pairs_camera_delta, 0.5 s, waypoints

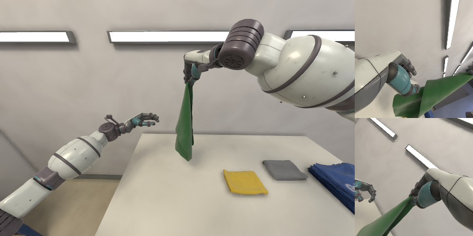R 52 -166 522, -14 44 89, -47 -82 33, 0, tips 19 49 153, 31 61 155, 7 65 155. L -136 17 689, 97 7 -23, -23 49 -84, 33, tips 21 -32 153, 30 -84 155, 6 -85 154. Base. Head 0 30. Camera 1525, 0 -87 -50

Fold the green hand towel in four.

R: position x=-3 y=+6 z=-17 rotation rx=-0.9 ry=-16.4 rz=-9.5 thumb thumb_x=+7 thumb_y=+38 thumb_z=-18 index index_x=-3 index_y=-24 index_z=-12 middle middle_x=-1 middle_y=-13 middle_z=-7 | L: position x=+9 y=-1 z=+7 rotation rx=+0.0 ry=+8.0 rz=+5.0 grip=-1 thumb thumb_x=+0 thumb_y=+0 thumb_z=+0 index index_x=+0 index_y=+0 index_z=+0 middle middle_x=+0 middle_y=-1 middle_z=+0 | base forward=+0 left=+0 turn_left=+0.0 | head pan=+0.0 tilt=+0.1
